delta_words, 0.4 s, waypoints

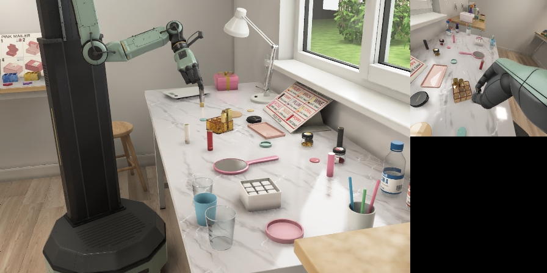R -30 376 1651, 38 92 1, -1 2 -100, 4, tips 19 41 148, 21 73 149, 8 54 76, -14 52 67. Base. Camera 553, -1 34 94, 100 3 0

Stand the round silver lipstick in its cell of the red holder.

R right 20 down 5 near 60 tipnear 1 cw 9 tipleft 1 close 4t503517495i503484494m500500500r500500500 B500500500
